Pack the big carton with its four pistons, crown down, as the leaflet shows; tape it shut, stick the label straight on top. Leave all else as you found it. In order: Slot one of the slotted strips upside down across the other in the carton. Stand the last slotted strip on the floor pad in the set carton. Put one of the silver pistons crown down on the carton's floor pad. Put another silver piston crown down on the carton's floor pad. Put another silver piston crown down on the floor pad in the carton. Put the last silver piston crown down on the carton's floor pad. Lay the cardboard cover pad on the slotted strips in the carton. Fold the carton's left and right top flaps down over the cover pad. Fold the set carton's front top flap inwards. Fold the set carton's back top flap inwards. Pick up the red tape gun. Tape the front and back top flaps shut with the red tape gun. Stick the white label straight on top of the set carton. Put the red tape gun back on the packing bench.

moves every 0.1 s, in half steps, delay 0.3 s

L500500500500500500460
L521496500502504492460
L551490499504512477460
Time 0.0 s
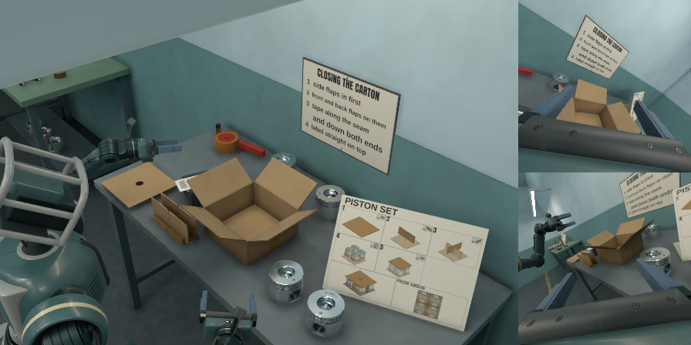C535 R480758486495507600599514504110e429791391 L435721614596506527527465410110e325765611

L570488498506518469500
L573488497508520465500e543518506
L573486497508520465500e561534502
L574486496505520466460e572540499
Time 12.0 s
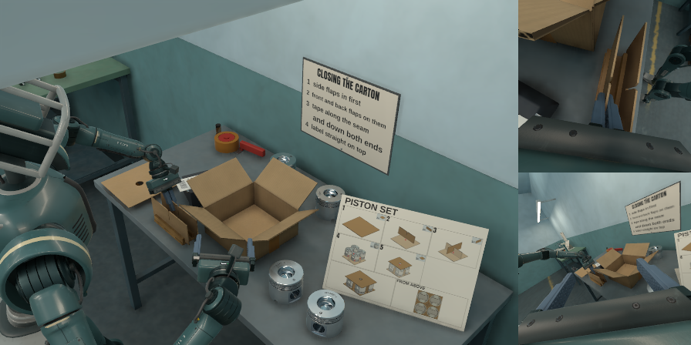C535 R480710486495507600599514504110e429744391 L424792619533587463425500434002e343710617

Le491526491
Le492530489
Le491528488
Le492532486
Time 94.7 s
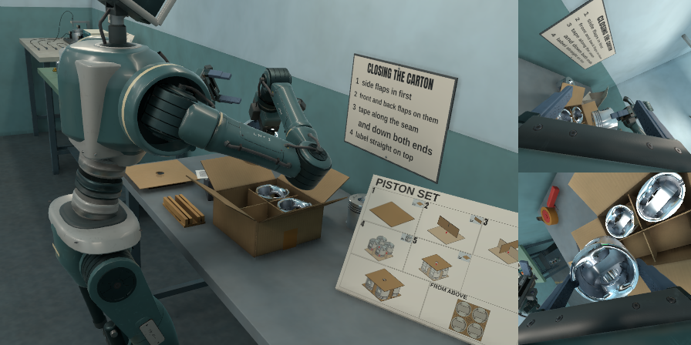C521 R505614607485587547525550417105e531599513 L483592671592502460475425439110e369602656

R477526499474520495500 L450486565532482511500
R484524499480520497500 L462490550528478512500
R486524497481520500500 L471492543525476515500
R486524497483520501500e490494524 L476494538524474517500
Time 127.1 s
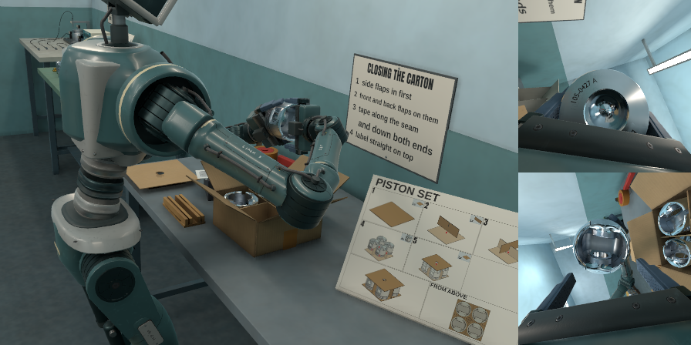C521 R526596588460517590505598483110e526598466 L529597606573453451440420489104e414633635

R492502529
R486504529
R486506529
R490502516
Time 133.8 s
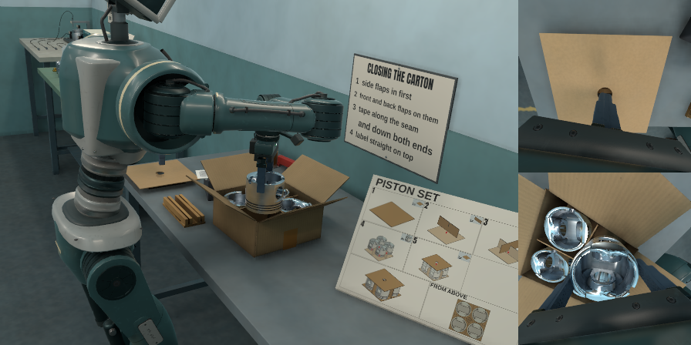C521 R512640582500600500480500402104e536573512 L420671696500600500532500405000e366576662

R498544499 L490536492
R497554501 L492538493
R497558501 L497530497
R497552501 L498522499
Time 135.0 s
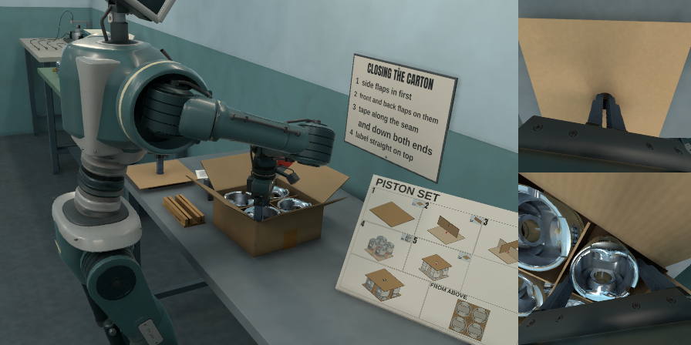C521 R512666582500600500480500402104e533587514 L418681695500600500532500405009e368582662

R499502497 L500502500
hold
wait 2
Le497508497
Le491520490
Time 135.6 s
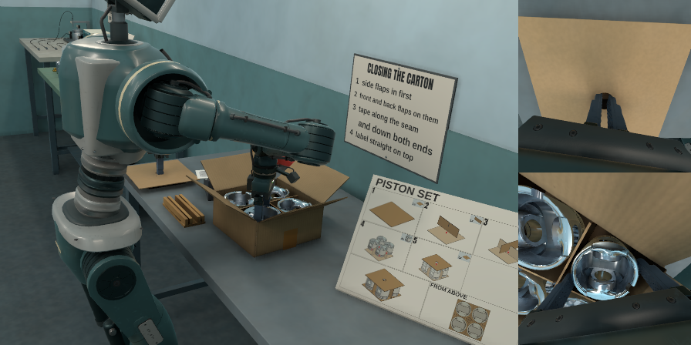C521 R512665582500600500480500402110e533587514 L418681695500600500532500405011e368582662

Le487524487
Le489524488
L501502498e491524489
Le487530483
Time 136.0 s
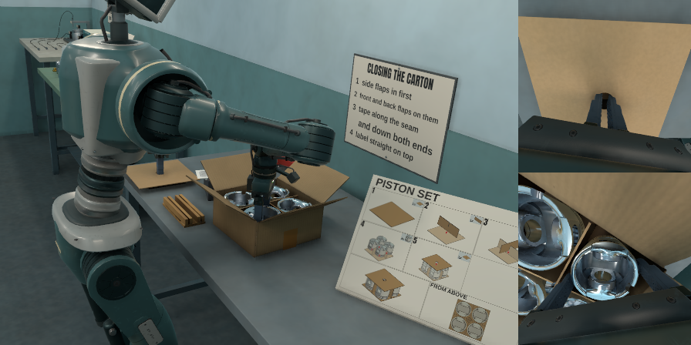C521 R512665582500600500480500402110e533587514 L418681695500600500532500405011e367584661

Le486538478
Le489544477
Le492550474
Le492554468
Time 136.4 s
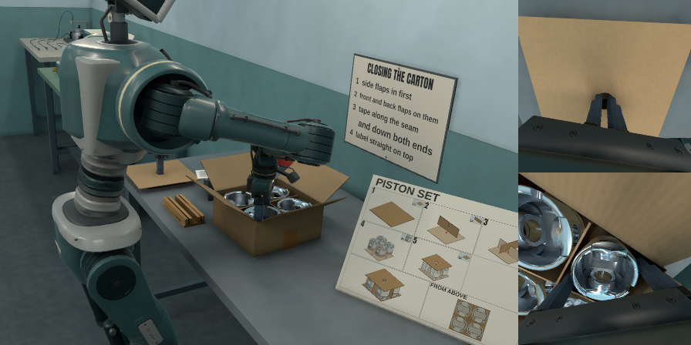C521 R512665582500600500481500402109e533587514 L418681695500600500532500405011e365589658

Le499560466
Le503560465
Le508560465
L500502500e510550470
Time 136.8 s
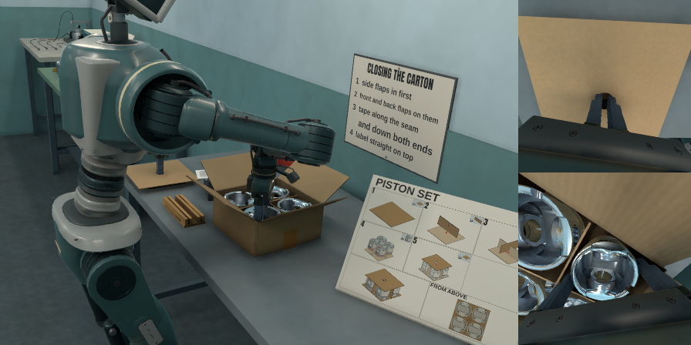C521 R512665582500600500481500402110e533587514 L418681695500600500532500405011e362599652

Le508528482
hold
hold
hold
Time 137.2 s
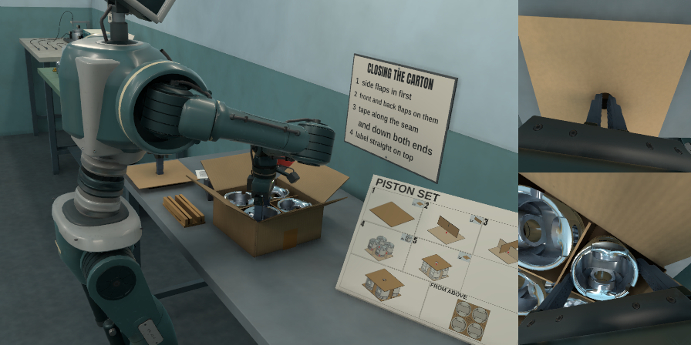C521 R512665582500600500481500402110e533587514 L418681695500600500532500405011e364611645

R501462498 L500482500
R506424496501496498460 L502460501
R518402485503488492460e518434477 L502434501
R533406471505478487460e517434462 L503420497
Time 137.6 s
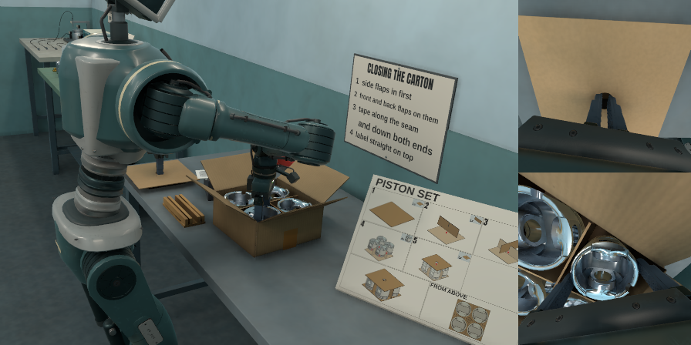C521 R512665582500600500481500402109e533587514 L418681695500600500532500405011e364612645

R548416457504472482460e516440440 L508406494e485468512
R560426447504468482460e513446424 L511402491e491472514
R567434438505468480460 L515402486e495474515
R571440433505468480460 L520400484e501472517
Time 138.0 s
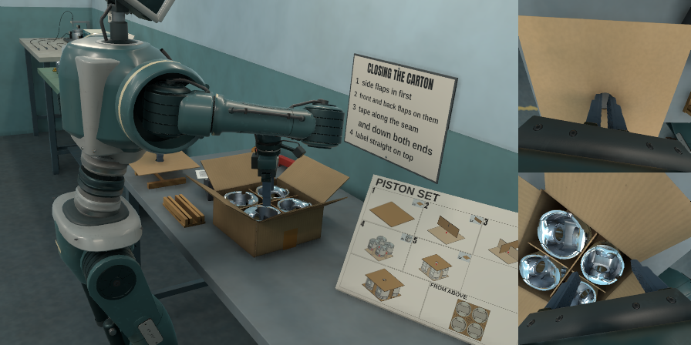C521 R516645577507600503492503400087e537575509 L419667695500600500532500405011e361607646

R572446431505468480460 L525406477e500458523
R572450431505468480460 L533410471e505450529
R572454431505468480460 L540416463e516464529
R574456430505468480463 L548422457500498500500
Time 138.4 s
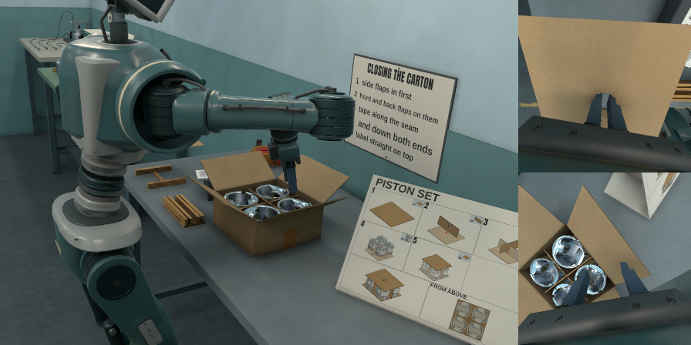C521 R531631563520598509517506402051e538565490 L422645691500600500532500405011e360601649

R575460428505468480500 L555432451
R574464430504468482500 L558440448
R557476443503474486500 L550458452
R544486458502480488500 L541472461498498499500e525466521
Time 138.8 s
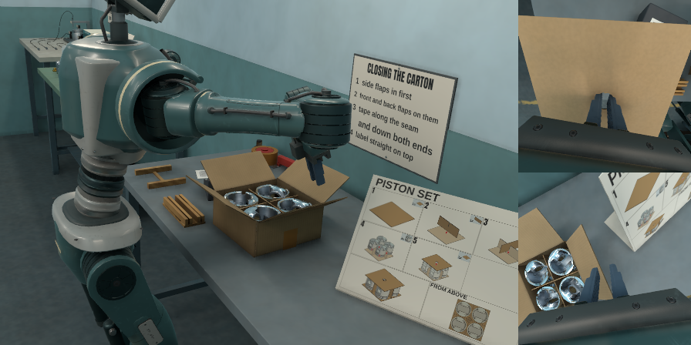C521 R546621548530593519541506409015e532561466 L431628683500600501533501406011e362592655

R536492468501484490500 L537478466e537518515
R536496468501486490500 L546480459
R540500463501484490500 L561480445
R535504465503484491500 L572482436e592544516
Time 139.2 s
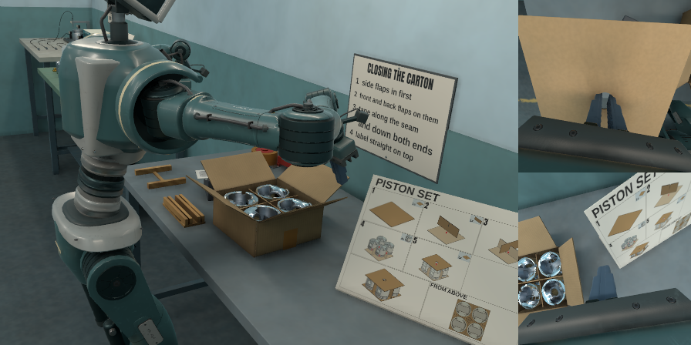C521 R557616537535590527557503418000e523563449 L441619673500600501534501406011e368580662

R519504481 L576488431e592518516
L576496431500498500500e586504514
L574504432e588502509
L574510430e588506502
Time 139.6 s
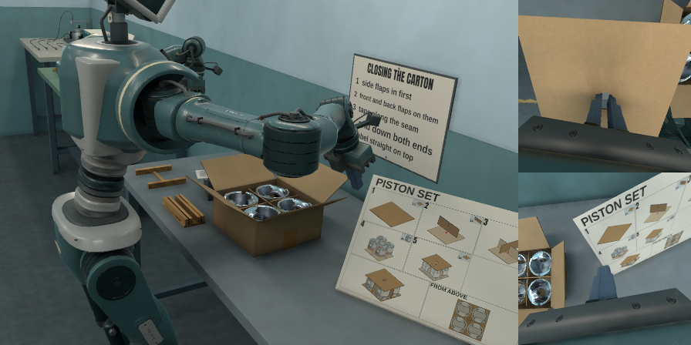C521 R565616529538587533566500425000e517565442 L454615661500600500534500406011e383591665

L572514431e587512494
L571518433e587518485
L571524433500498500500e585520480
L571530433e586522472
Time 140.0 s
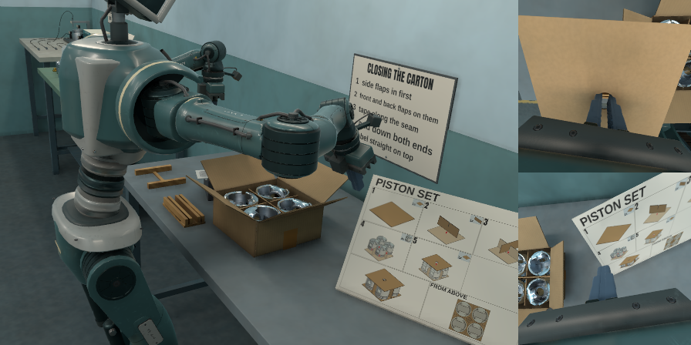C521 R565616529538587533566500425000e517565442 L470616645500600500535500406011e403592667

L571532435e577526467
L569536435
L569540435499498497500e567512466
L566544438e559490476
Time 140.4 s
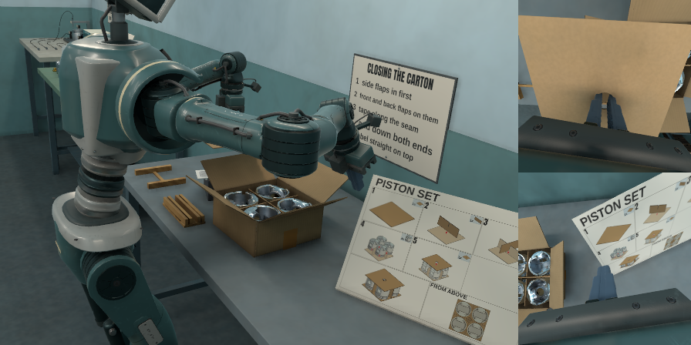C521 R565616529538587533566500425000e517565442 L485622631499600500536501407011e422596662

L562550441e558474479
L562554443e556470479
L559558444e555486468
L550560453e545510460
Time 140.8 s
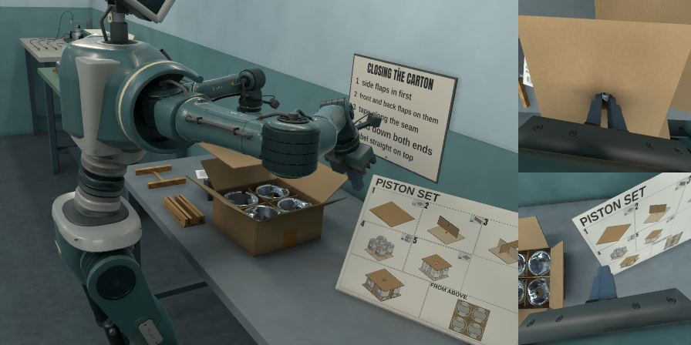C521 R565616529538587533566500425000e517565442 L500631617500600500537500407011e437598655

L538560464
L528560474
L524558479
L517546482
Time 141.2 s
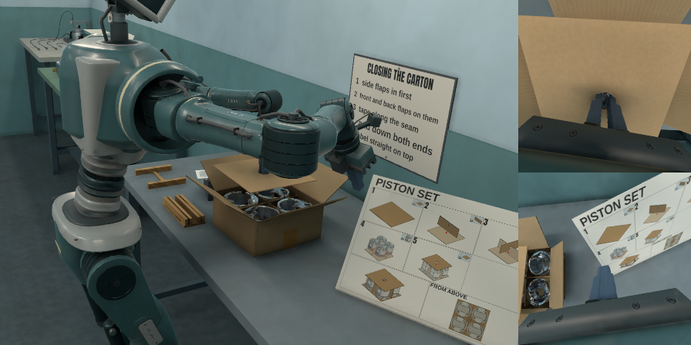C521 R565616529538586533566500425000e517565442 L512643606500600500537500407011e448596648

L510522491
L503506499
hold
hold
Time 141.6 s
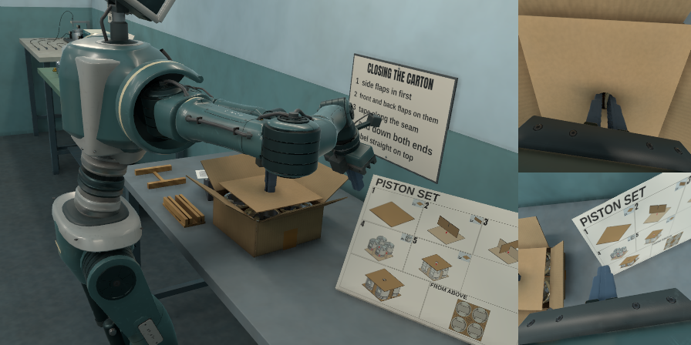C521 R565616529538586533566500425000e517565442 L516654602500600500536500407011e452600642

hold
R480514508506498515540e500514500 L493506502500496500500
R461530516513496530540e497514497 L488514504500494500500
R451538519516494535540 L490520503500494500500
R451534519516494535532 L497518503
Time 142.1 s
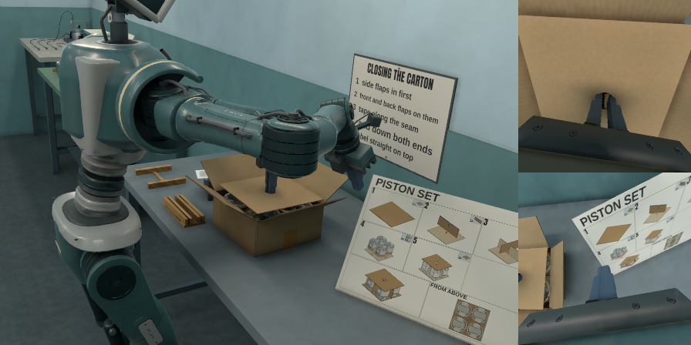C521 R564617530537587534566501425000e517565442 L516654602500600500537500407011e452601641

R451536519515496537500 L499520502
R453534520517496537500 L500518500
R453534520518494536500
R455532521516494535500 L500502500500500500495
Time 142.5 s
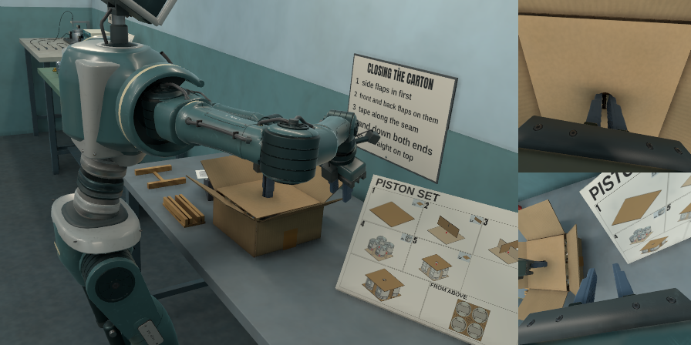C521 R554624534513588545565527429034e517568441 L514658602500600500540500408011e450604642

R454532523516496535500 L500500500500500500495
R454530523516496535500
R456530523517496537500 L500500500500500500495
R456528525517494537500 L500494500
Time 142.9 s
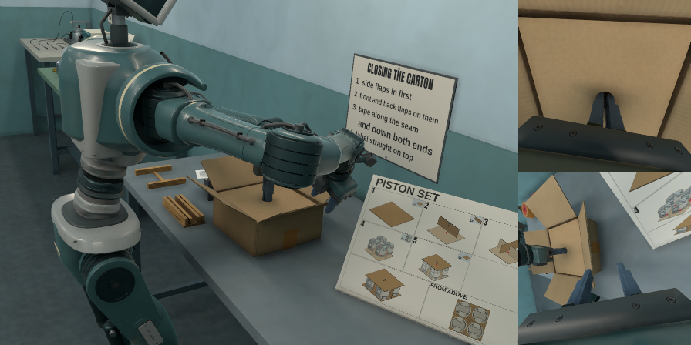C521 R545631539488582556557552436044e518570442 L514660602500600500540500408002e450604642

R459528528516494535500 L500470500
R461528529514496532500 L499444502498500499540
R464528532511498523500 L495426509491498495540
R467530535506498513500 L488422517482496490540
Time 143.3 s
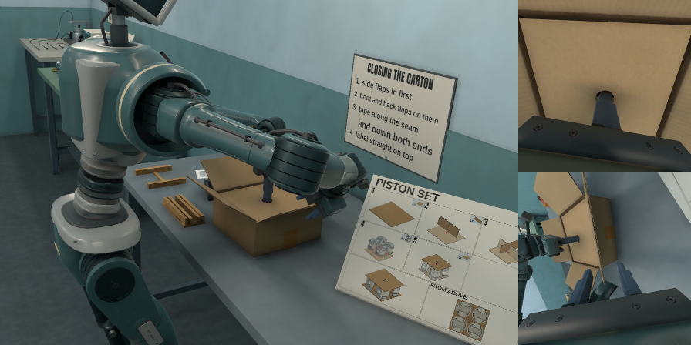C521 R535638544466568564542573446044e521574446 L514659602500600500540500408000e450604642

R469532540 L477426537473496487538
R473530537501500503500 L468436550468494483500
R484518522 L460450562466492482500
R496506507 L453464571466494482500
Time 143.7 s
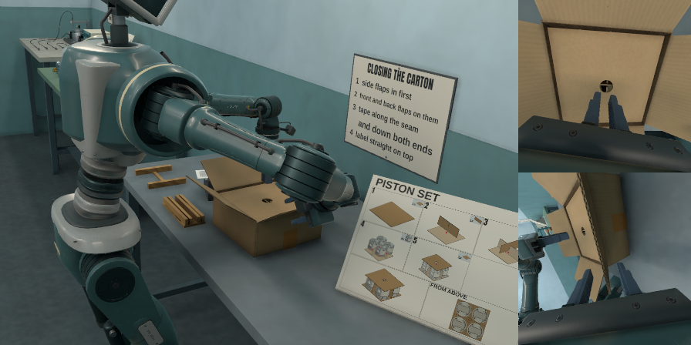C521 R528644551455558568532582452044e524580452 L513644605506599491541489409020e447600647

L450474574466494482500
R500500500 L449482576466494482500
L450490578466494482500
L450498578466492482500
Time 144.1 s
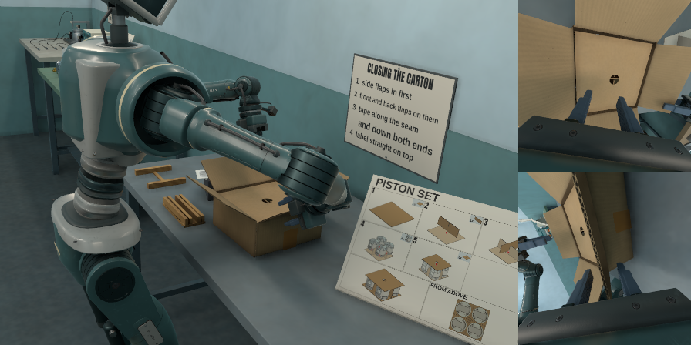C521 R525648556455557568532582452044e526582456 L504634619520592467542462417044e427599660

L451508576466492482500
L453520575466492482500
L466538556468494483500
L481552532472494484500
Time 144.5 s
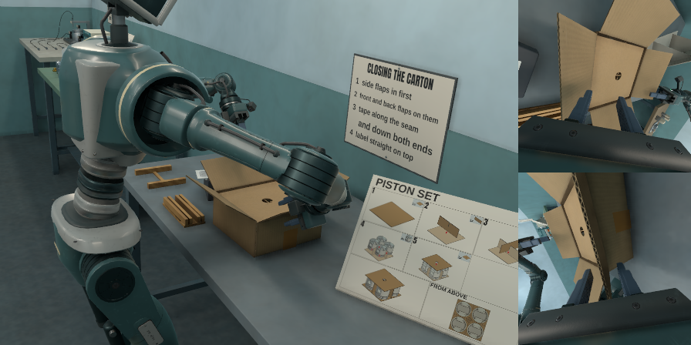C521 R525648556455557568532582452044e526582456 L493632636533578447539437433044e402599665

L499552502480496489500
L513542479
L522532467
L522528465500500500500
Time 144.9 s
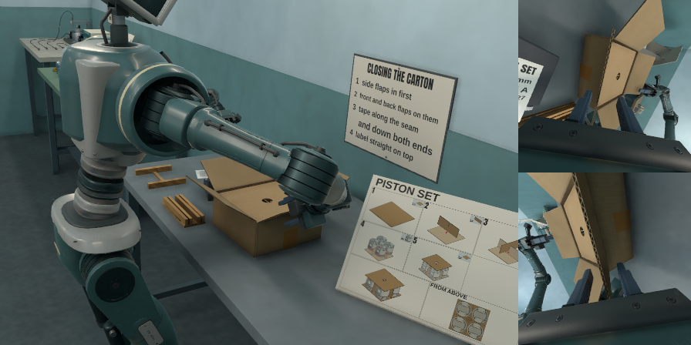C521 R525648556455557568532582452044e526582456 L487641646545559433533419451044e390601663

L514518477
hold
hold
R500500500500500500460 L500498500500500500460
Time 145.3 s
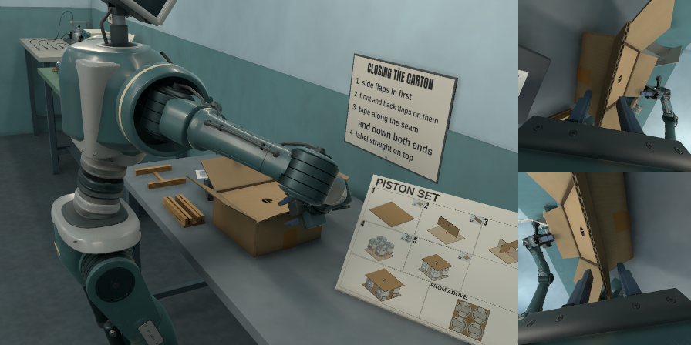C521 R525648556455557568532582452044e526582456 L491647639545557432532418453044e393606661

R500500500500500500460 L500500500500500500460
R500500500500500500460 L500500500500500500460
R500500500500500500467 L500500500500500500464
hold
hold
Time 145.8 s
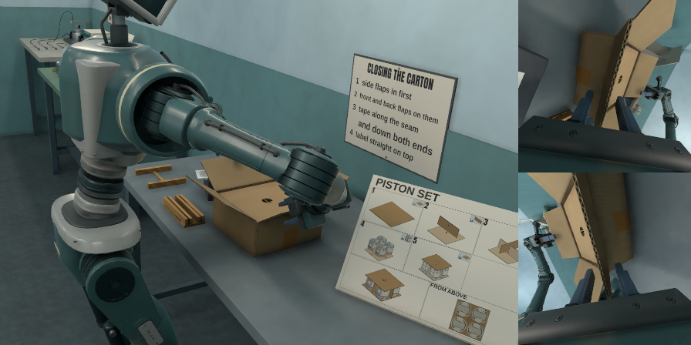C521 R525648556455557568532582452033e526582456 L491648639545557432532418452036e393607660

hold
hold
L500498500
hold
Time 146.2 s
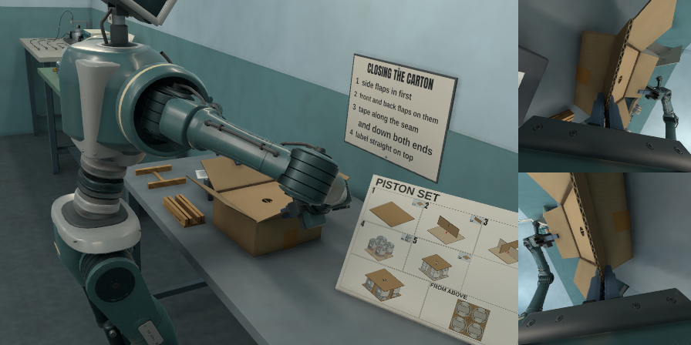C521 R526648555455558568532582452003e526582456 L491648639545557432532418452003e393607660

hold
R505500491 L508498490
R513500479 L513498479
R524500460e491488482 L524500460
R527498446 L527500446
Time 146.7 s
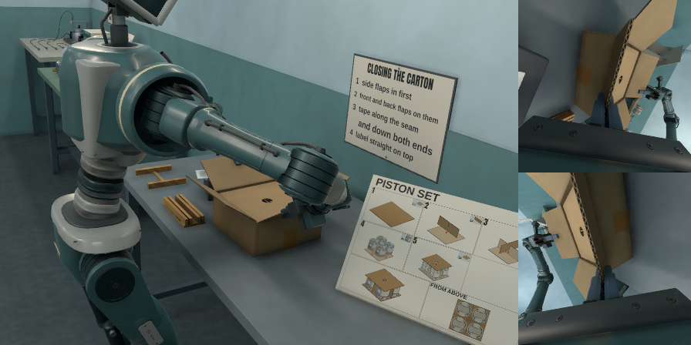C521 R526648555455558568532582452003e526582456 L491648639545558432532418452003e393607660

R505498447 L506500445
R481498456 L479500455
R476498471 L474500470
R486498485500500500535 L484498484498502499535
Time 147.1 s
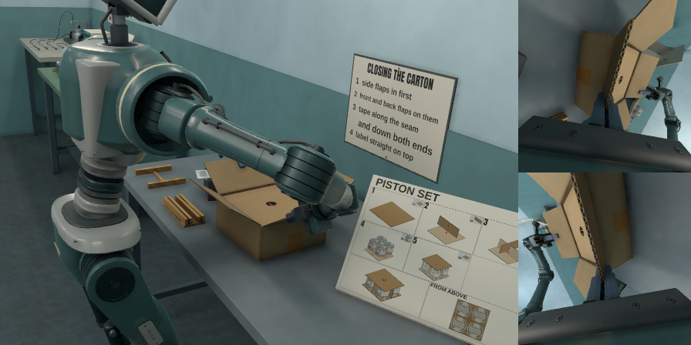C521 R529648548455557569532582453003e525581453 L495648632545558433532419451003e395608660

hold
hold
hold
L500502500
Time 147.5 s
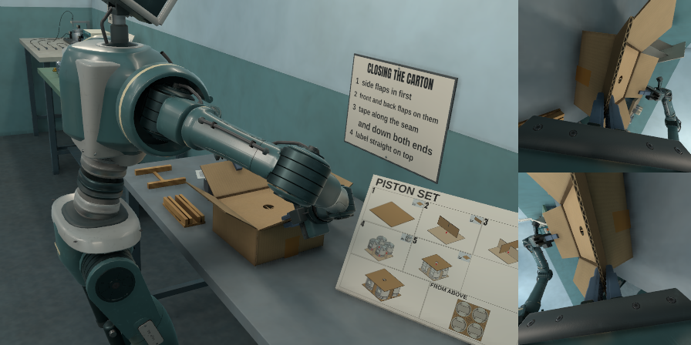C521 R526648544455557568532582452012e521580448 L492647627546558432532418452010e392608660

hold
hold
hold
R501498498 L499498504
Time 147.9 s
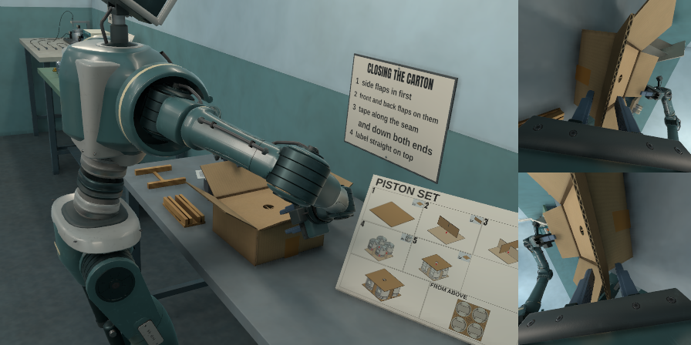C521 R526648544455557569532582452038e521580448 L491647627546557432532418452038e392608660

R510486482 L490486518
R522474467 L478474533
R528468461 L473466537
R525470464 L475468536
R516482478 L486482523
